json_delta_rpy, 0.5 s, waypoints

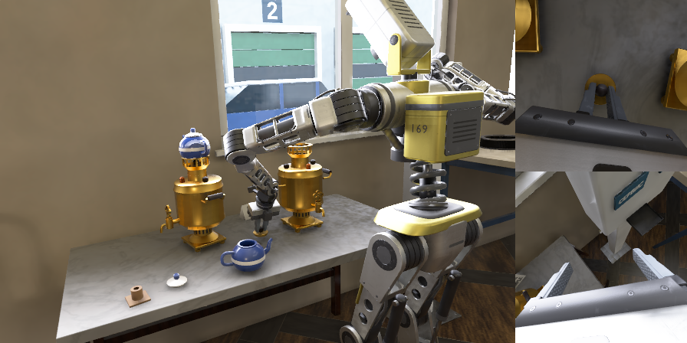R 360 -484 462, 48 -29 -83, -52 -86 0, 110. L 483 257 54, 41 -4 -91, -9 -100 0, 20. Base. Camera -643 836 565, 87 -45 -22, -47 -88 -6

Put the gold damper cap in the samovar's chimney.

{"right": {"position": {"x": 0.1, "y": 0.0, "z": -0.1}}, "left": {"position": {"x": -23.6, "y": -34.2, "z": 196.3}, "rotation": {"roll": -0.1, "pitch": -0.1, "yaw": 3.0}, "grip": 0.00}}
